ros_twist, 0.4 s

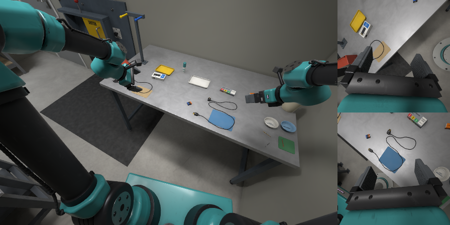R 562 -291 1050, 51 40 -76, 53 -85 -9, 94. L 550 307 1046, 53 -40 -75, -84 -33 -42, 94. Camera 43 17 1494, 60 14 -79, 23 -97 0

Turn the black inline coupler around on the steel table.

right_twist: {linear: {x: 0.010, y: 0.052, z: -0.021}, angular: {x: 0.10, y: -0.04, z: -0.18}}
right_gripper: {position: 0.094}
left_twist: {linear: {x: 0.000, y: 0.000, z: 0.000}, angular: {x: 0.00, y: 0.00, z: 0.00}}
left_gripper: {position: 0.094}
